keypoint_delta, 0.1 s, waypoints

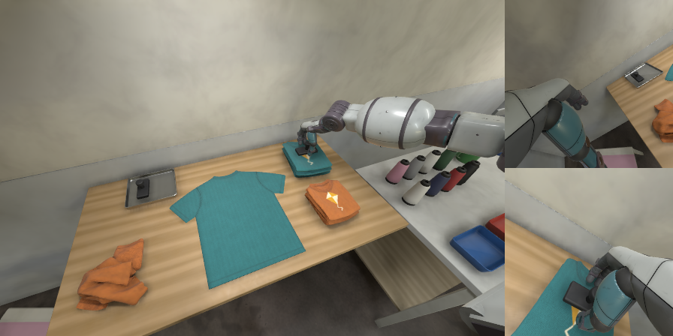R 252 581 722, 0 100 -1, -25 1 97, 64, tips 21 16 153, 30 100 154, 6 100 155. L -643 260 62, 0 100 0, 34 0 -94, 119, tips 21 13 152, 30 -130 154, 6 -130 154. Base. Head -20 45. Camera 674, 0 71 71, 100 0 0

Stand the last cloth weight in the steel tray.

R500509500501499496499499504t500500500i500500500m500500500 L500499500500500499500500499 B500500500 E502499
